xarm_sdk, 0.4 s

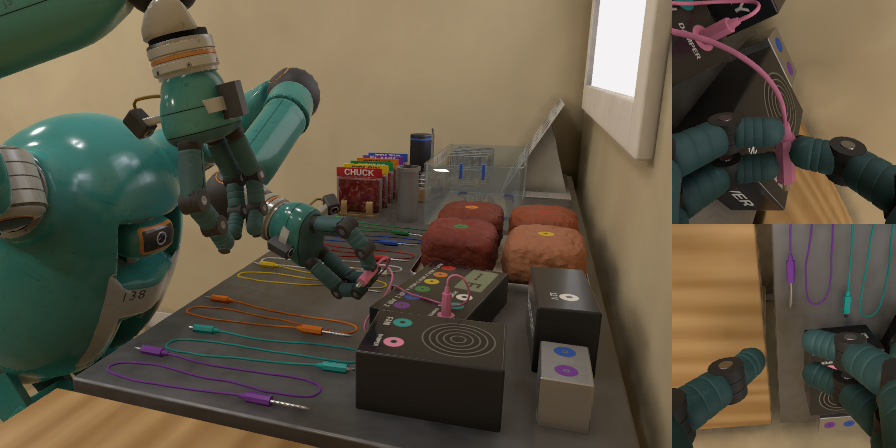R 527 -332 205, 21 7 -98, -4 100 6, 22, tips 0 -20 146, 12 19 147, -12 19 147. L 624 -181 118, 93 -19 -31, 20 -46 87, 3, tips 0 12 129, 12 -8 130, -12 -9 131. Base. Camera 803 -780 346, -34 90 -26, 94 35 -1
right.set_servo_cartesian([527.0, -331.8, 204.8, 176.4, 12.0, -178.2])
right.set_gripper_position(150)
right.move_thumb(0.0, -20.5, 145.7)
right.move_index(11.5, 19.0, 146.5)
right.move_middle(-11.5, 19.0, 146.5)
left.set_servo_cartesian([624.4, -180.6, 117.8, 109.7, -22.8, 70.7])
left.set_gripper_position(20)
left.move_thumb(0.0, 11.5, 129.2)
left.move_index(11.5, -8.1, 129.8)
left.move_middle(-11.5, -9.0, 130.7)
base.move(0.0, 0.0, 0.0)

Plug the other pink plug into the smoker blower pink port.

right.set_servo_cartesian([527.0, -331.9, 204.7, 176.4, 12.0, -178.2])
right.set_gripper_position(148)
right.move_thumb(0.0, -20.4, 145.7)
right.move_index(11.5, 18.6, 146.9)
right.move_middle(-11.5, 18.6, 146.9)
left.set_servo_cartesian([635.1, -202.3, 127.5, 106.4, -45.9, 59.7])
left.set_gripper_position(0)
left.move_thumb(0.0, -7.5, 113.9)
left.move_index(11.5, 7.1, 119.7)
left.move_middle(-11.5, 9.0, 119.4)
base.move(-0.2, 0.1, 0.0)
